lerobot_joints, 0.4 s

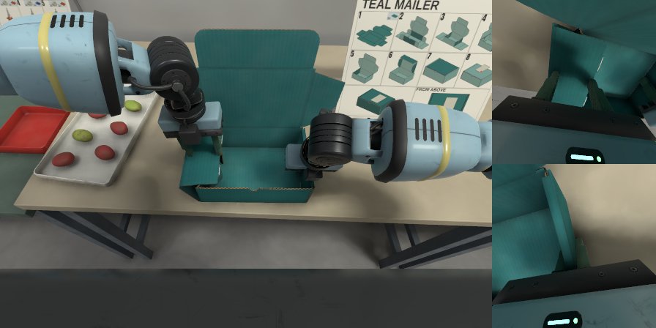R joints 101 37 -97 112 53 -77 84, 489 -140 798, 33 -1 -95, -3 -100 0, 9. L joints 123 28 -108 100 -86 70 -110, 492 96 872, 1 -8 -100, -1 -100 8, 56. Torso joints 404. Base. Camera 177 1 1297, 55 0 -84, 0 -100 0
{"right_j1.pos": 100.9, "right_j2.pos": 36.9, "right_j3.pos": -96.9, "right_j4.pos": 112.5, "right_j5.pos": 52.9, "right_j6.pos": -77.0, "right_j7.pos": 83.6, "right_grip.pos": 9, "left_j1.pos": 122.6, "left_j2.pos": 27.8, "left_j3.pos": -107.6, "left_j4.pos": 99.9, "left_j5.pos": -86.2, "left_j6.pos": 70.1, "left_j7.pos": -109.7, "left_grip.pos": 51, "t1.pos": 404.3, "forward.pos": 0.0, "left.pos": 0.0, "turn_left.pos": 0.0}

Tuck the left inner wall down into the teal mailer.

{"right_j1.pos": 101.1, "right_j2.pos": 37.1, "right_j3.pos": -96.5, "right_j4.pos": 113.0, "right_j5.pos": 53.1, "right_j6.pos": -77.3, "right_j7.pos": 83.6, "right_grip.pos": 7, "left_j1.pos": 122.3, "left_j2.pos": 29.1, "left_j3.pos": -106.6, "left_j4.pos": 100.7, "left_j5.pos": -85.9, "left_j6.pos": 69.3, "left_j7.pos": -110.2, "left_grip.pos": 62, "t1.pos": 402.4, "forward.pos": 0.3, "left.pos": -0.4, "turn_left.pos": -0.1}
